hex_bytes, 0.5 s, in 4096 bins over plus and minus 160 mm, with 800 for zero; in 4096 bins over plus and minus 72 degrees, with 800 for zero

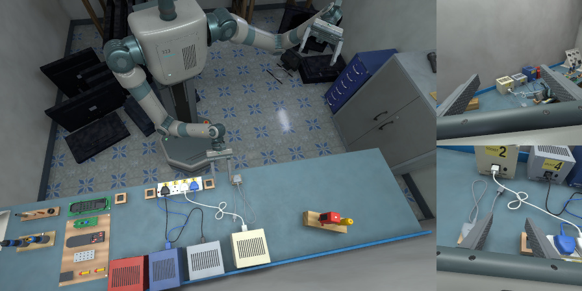R 51 1052 286, 13 60 -79, -99 -1 -17, 68. L 422 601 688, -40 7 -91, -91 -11 39, 128. Base. Camera 1150, 3 91 42, 100 -3 0

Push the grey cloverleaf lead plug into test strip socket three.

75C5118A180080080077F8007FC806800800800000800800800
